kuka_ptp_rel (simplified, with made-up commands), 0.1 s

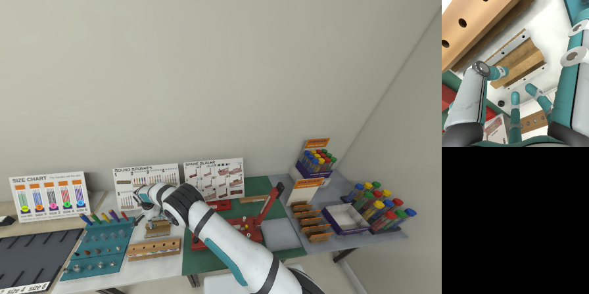R joints -48 68 61 0 51 48, 518 512 85, 1 0 -100, 100 1 1, 43, tips 0 -32 146, 113 -37 129, 16 22 146, -17 23 146, -113 -37 129. Torso joints 756. Base. Camera 29 181 957, 80 -9 -60, -11 -99 0

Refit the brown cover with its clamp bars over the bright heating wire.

PTP_REL {A1 0.00, A2 1.15, A3 -0.76, A4 0.01, A5 -0.34, A6 -0.25}
GRIP(41.7)
SET_middle({middle_x -1.2, middle_y -1.4, middle_z -0.7})
SET_ring({ring_x 1.4, ring_y -1.3, ring_z -0.7})
